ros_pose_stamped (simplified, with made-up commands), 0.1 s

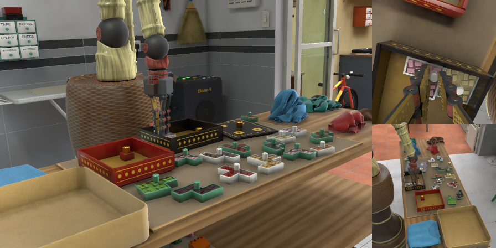R 356 -186 74, -1 0 -100, -100 6 1, 14. Base. Camera 1042 -1245 398, -47 85 -24, 88 47 -4
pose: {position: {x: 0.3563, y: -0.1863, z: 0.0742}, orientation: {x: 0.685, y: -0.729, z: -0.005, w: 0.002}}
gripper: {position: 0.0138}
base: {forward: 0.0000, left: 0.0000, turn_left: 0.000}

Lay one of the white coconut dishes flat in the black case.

pose: {position: {x: 0.3554, y: -0.1874, z: 0.0667}, orientation: {x: 0.685, y: -0.729, z: -0.004, w: 0.002}}
gripper: {position: 0.0004}
